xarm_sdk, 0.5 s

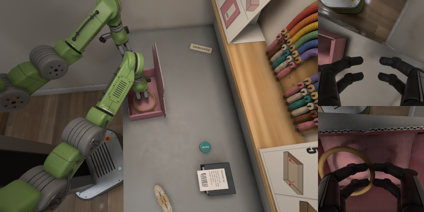R 527 102 45, 2 -2 -100, 33 95 -1, 6, tips 18 -13 130, 18 10 130, -18 10 130, -18 -11 131. L 538 330 118, 0 0 -100, 0 100 0, 30, tips 19 23 130, 18 -23 130, -18 -23 130, -18 23 131. Base. Camera 450 -261 799, 14 32 -94, 88 -47 -2
right.set_servo_cartesian([526.7, 102.3, 44.9, -179.3, 1.7, 161.0])
right.set_gripper_position(44)
right.move_thumb(18.4, -12.6, 129.8)
right.move_index(18.4, 9.9, 129.5)
right.move_middle(-18.4, 10.3, 130.2)
right.move_ring(-18.4, -11.5, 130.7)
left.set_servo_cartesian([537.9, 329.9, 117.6, -179.8, 0.0, 179.8])
left.set_gripper_position(202)
left.move_thumb(19.0, 23.1, 130.4)
left.move_index(18.4, -22.8, 130.4)
left.move_middle(-18.4, -22.7, 130.4)
left.move_ring(-18.4, 22.9, 130.9)
base.move(0.0, 0.0, 0.0)

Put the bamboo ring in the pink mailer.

right.set_servo_cartesian([527.1, 102.3, 3.3, -180.1, 2.2, 161.1])
right.set_gripper_position(0)
right.move_thumb(18.4, -9.5, 127.8)
right.move_index(18.4, 5.9, 127.5)
right.move_middle(-18.4, 0.3, 124.2)
right.move_ring(-18.4, -2.5, 126.5)
left.set_servo_cartesian([537.6, 329.3, 118.2, -179.8, 0.0, 179.8])
left.set_gripper_position(201)
left.move_thumb(18.9, 23.1, 130.4)
left.move_index(18.4, -22.3, 130.2)
left.move_middle(-18.4, -22.2, 130.2)
left.move_ring(-18.4, 23.1, 130.9)
base.move(0.0, -0.1, 0.0)
